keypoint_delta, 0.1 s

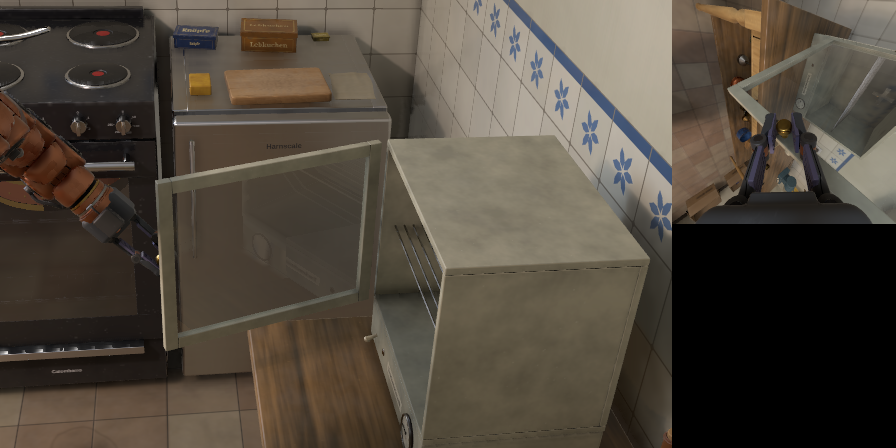R -232 867 1283, 72 69 -4, 66 -67 32, 19. Camera 1110, 3 52 85, 100 -5 0

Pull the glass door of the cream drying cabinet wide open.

R482501552513486509489510492
